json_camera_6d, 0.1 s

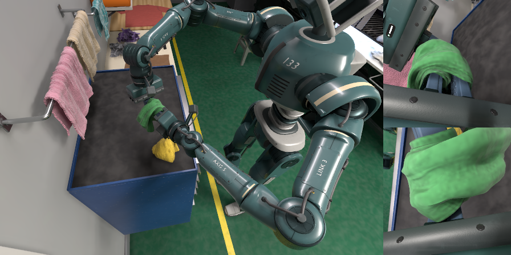R -146 -59 704, 6 72 69, -77 48 -43, 3. L -129 -58 673, -65 -51 57, 32 50 81, 13. Base. Camera 1639, 4 -62 -79
{"right": {"position": [-0.146, -0.059, 0.704], "rotation": [0.639, 0.505, -0.580, -0.767, 0.477, -0.430], "gripper": 0.003}, "left": {"position": [-0.129, -0.058, 0.673], "rotation": [0.693, -0.703, 0.158, 0.320, 0.496, 0.807], "gripper": 0.013}, "base": [0.000, 0.000, 0.000]}

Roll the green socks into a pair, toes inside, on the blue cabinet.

{"right": {"position": [-0.146, -0.059, 0.704], "rotation": [0.638, 0.503, -0.583, -0.768, 0.475, -0.430], "gripper": 0.004}, "left": {"position": [-0.128, -0.058, 0.673], "rotation": [0.679, -0.724, 0.122, 0.346, 0.462, 0.816], "gripper": 0.013}, "base": [0.000, 0.000, 0.000]}
